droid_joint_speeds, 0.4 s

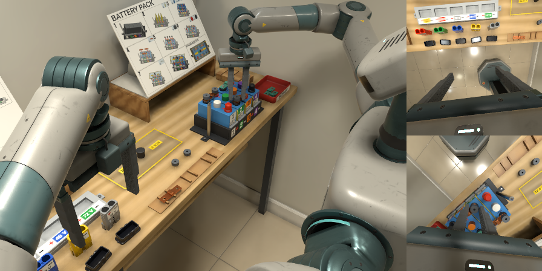R joints 111 64 -105 108 -80 91 97, 544 -407 134, -1 0 -100, 82 58 -1, 31. L joints 124 56 -92 119 -60 103 -113, 451 287 292, 0 0 -100, 0 -100 0, 128. Torso joints 617. Base. Camera 81 565 803, 41 -67 -62, -85 -53 0

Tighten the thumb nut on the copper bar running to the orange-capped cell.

[-0.07, 0.00, 0.08, 0.00, -0.03, 0.03, -1.96, 0.75, 0.00, 0.00, 0.00, 0.00, 0.00, 0.00, 0.00, 0.00, 0.003, 0.000, 0.000, 0.000]
